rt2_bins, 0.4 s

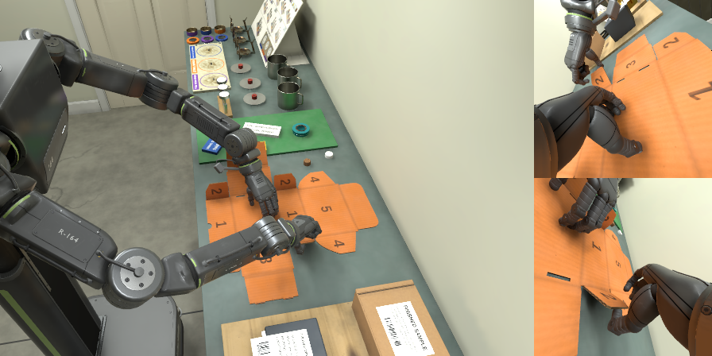R 666 -117 38, 40 0 -92, 52 83 22, 19, tips 15 17 91, 14 60 92, 5 36 63, -8 34 56, -18 33 50. L 556 24 14, 0 -1 -100, -46 89 -1, 56, tips 13 -2 104, 17 -72 105, 3 -70 105, -10 -74 102, -23 -74 92. Base. Camera 493 -759 889, 8 72 -69, 99 -13 -2

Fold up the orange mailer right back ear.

0 126 168 124 128 128 128 204 129 130 128 128 128 128 128 128 128 128 128 128 128 128 128 128 128 128 128 128 128 83 128 128 128 128 128 128 128 128 128 128 128 128 128 128 128 128 128 128
